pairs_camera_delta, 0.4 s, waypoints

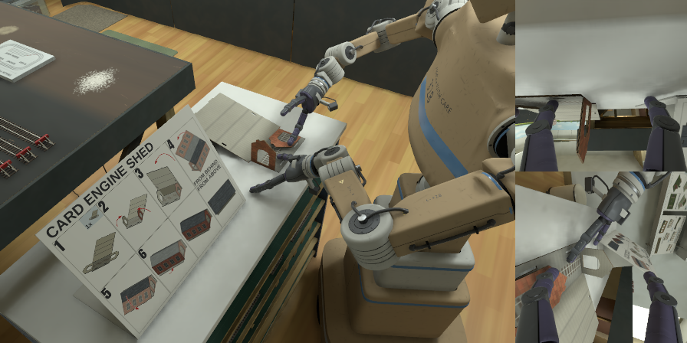R 87 -126 1109, -57 76 -30, -19 -48 -86, 126, tips 0 -73 146, 0 74 147. L 30 2 1096, -68 10 72, -52 62 -58, 126, tips 0 74 146, 0 -74 147. Base. Camera 807, 0 -69 -72

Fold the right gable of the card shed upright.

R: position x=+3 y=-14 z=-5 rotation rx=-0.2 ry=+0.1 rz=+0.0 thumb thumb_x=+0 thumb_y=-11 thumb_z=-4 index index_x=+0 index_y=-1 index_z=+0 | L: position x=+0 y=+2 z=+2 rotation rx=-1.0 ry=-0.2 rz=+0.2 thumb thumb_x=+0 thumb_y=+0 thumb_z=+0 index index_x=+0 index_y=+3 index_z=+0 | base forward=+0 left=+0 turn_left=+0.0
